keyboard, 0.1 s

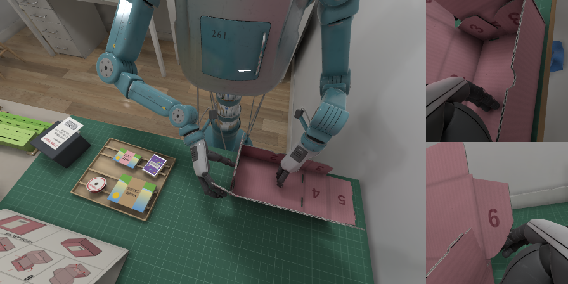R 47 542 203, 78 56 -28, -32 -3 -95, 84, tips 15 -2 126, 20 96 126, 4 97 125. L 268 599 253, 30 95 3, 74 -25 63, 94, tips 16 8 123, 21 -97 126, 4 -107 125. Base. Camera 630, 1 86 52, 100 -1 0

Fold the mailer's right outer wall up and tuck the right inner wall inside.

R> d6 r2 w5 i1 e1 x8 thumb 0 -1 0 L> x2
